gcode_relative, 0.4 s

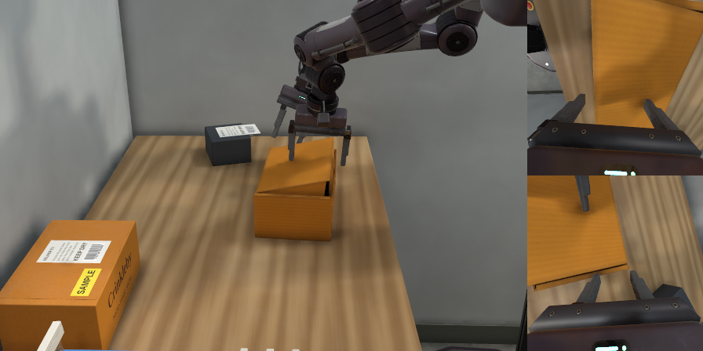R 535 -206 906, 35 32 -88, 94 -15 32, 54. L 454 -73 914, 6 -15 -99, 100 -2 7, 107. Base. Camera 411 1287 1501, 11 -90 -42, -99 -12 -2

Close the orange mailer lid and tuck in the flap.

T1 G91 G1 X1.6 Y-35.6 Z31.9 A-9.3 B-2.8 C-4.5 S54.2
T2 G91 G1 X15.4 Y19.6 Z55.7 A-8.6 B-1.7 C-0.6 S50.2
